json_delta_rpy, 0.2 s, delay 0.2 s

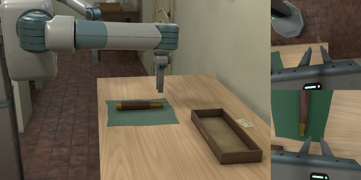R 601 65 72, -1 -2 -100, 17 99 -2, 39. L 347 443 126, 0 -1 -100, 7 100 -1, 39. Base. Camera 109 -1337 605, 24 91 -34, 97 -26 0

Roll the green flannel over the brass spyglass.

{"right": {"position": {"x": 1.1, "y": 3.1, "z": -2.8}}, "left": {"position": {"x": -10.4, "y": 23.1, "z": 1.9}, "rotation": {"roll": 0.2, "pitch": -0.4, "yaw": 1.0}}}
